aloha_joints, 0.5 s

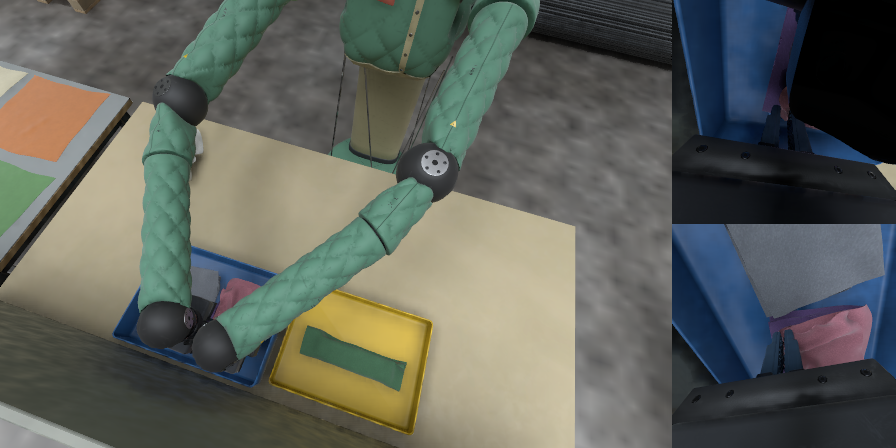R joints 71 22 -70 54 70 -93 -60, 1010 -205 50, -7 0 -100, -100 1 7, 4. L joints 79 -4 -88 33 85 -85 -54, 1012 -97 50, -8 0 -100, -100 1 8, 12. Torso joints 718. Base. Camera 988 84 847, -39 -9 -92, -31 95 4
[1.379, -0.066, -1.544, 0.567, 1.476, -1.488, -0.946, 0.10, 1.236, 0.389, -1.223, 0.950, 1.223, -1.616, -1.056, 0.04, 0.718, 0.000, 0.000, 0.000]

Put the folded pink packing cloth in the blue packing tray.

[1.375, -0.068, -1.545, 0.563, 1.470, -1.475, -0.948, 0.07, 1.233, 0.386, -1.225, 0.944, 1.216, -1.606, -1.058, 0.06, 0.718, 0.000, 0.000, 0.000]
